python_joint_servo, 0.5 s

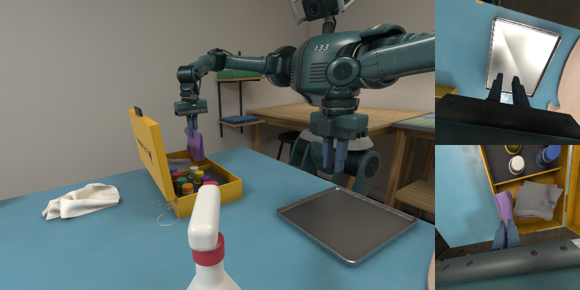R joints 100 22 -110 75 -76 78 -44, 546 -117 143, 0 0 -100, 100 6 0, 4. L joints 111 77 -120 126 -92 80 -129, 350 325 126, 0 1 -100, -5 100 1, 20. Torso joints 450. Base. Camera 792 669 338, -38 -88 -29, -91 41 -6
right.servo_j([1.753, 0.388, -1.915, 1.309, -1.332, 1.353, -0.763])
right.gripper.move(0.004)
left.servo_j([1.939, 1.341, -2.086, 2.191, -1.607, 1.404, -2.257])
left.gripper.move(0.020)
torso.move(0.450)
base.move(0.000, 0.000, 0.000)

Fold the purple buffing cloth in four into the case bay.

right.servo_j([1.706, 0.362, -1.952, 1.258, -1.341, 1.293, -0.787])
right.gripper.move(0.000)
left.servo_j([1.937, 1.341, -2.087, 2.190, -1.609, 1.402, -2.257])
torso.move(0.451)
